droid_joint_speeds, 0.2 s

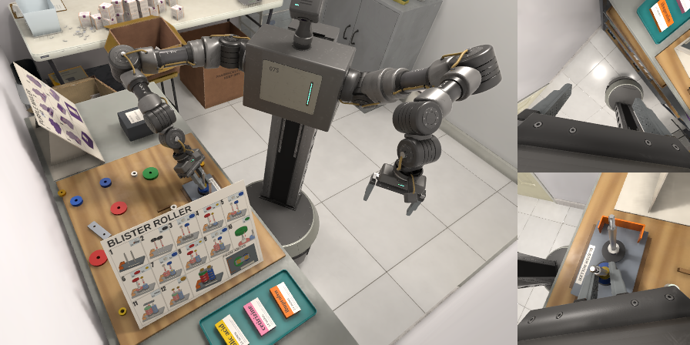R joints 94 51 -114 118 -37 5 -111, 458 -182 68, 4 57 -82, 100 -7 0, 20. L joints -29 140 32 103 -69 38 137, 479 415 316, 0 0 -100, 0 -100 0, 110. Torso joints 735. Base. Camera 1188 245 1090, -63 -19 -75, -37 93 8

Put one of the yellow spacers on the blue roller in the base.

[0.00, 0.00, 0.00, 0.00, 0.00, 0.00, 0.00, 1.00, 0.00, 0.00, 0.00, -0.01, 0.00, 0.00, 0.00, 0.00, -0.001, 0.000, 0.000, 0.00]
